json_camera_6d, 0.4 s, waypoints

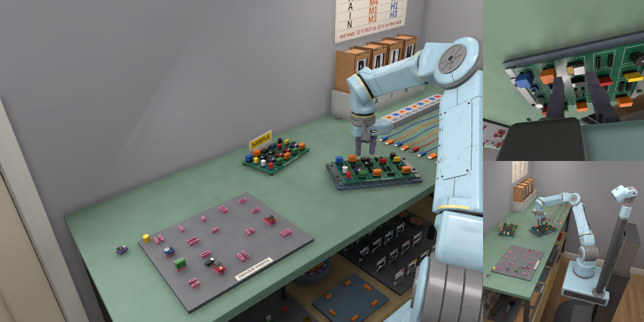R 344 -29 1100, 8 88 46, 100 -9 0, 29. Base. Camera 577, -8 -88 -47
{"arm": {"position": [0.344, -0.029, 1.100], "rotation": [-0.047, -0.462, 0.886, 0.995, -0.095, 0.004], "gripper": 0.029}, "base": [0.000, 0.000, 0.000]}

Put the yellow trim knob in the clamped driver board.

{"arm": {"position": [0.261, -0.030, 1.054], "rotation": [0.058, -0.472, 0.880, 0.995, -0.045, -0.090], "gripper": 0.020}, "base": [0.000, 0.000, 0.000]}
